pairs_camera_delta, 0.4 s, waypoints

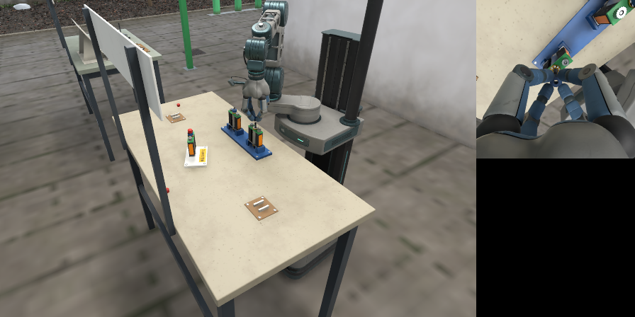R 71 -172 1215, 2 81 58, 85 -32 42, 17, tips 0 -17 158, 19 0 158, 0 19 158, -18 0 158. Base. Camera 732, -2 -81 -58

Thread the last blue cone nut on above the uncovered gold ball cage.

position x=+0 y=+10 z=+7 rotation rx=+0.0 ry=+0.0 rz=+0.1 grip=-15 thumb thumb_x=+0 thumb_y=+4 thumb_z=-2 index index_x=-5 index_y=+0 index_z=-2 middle middle_x=+0 middle_y=-6 middle_z=-3 ring ring_x=+5 ring_y=+0 ring_z=-2
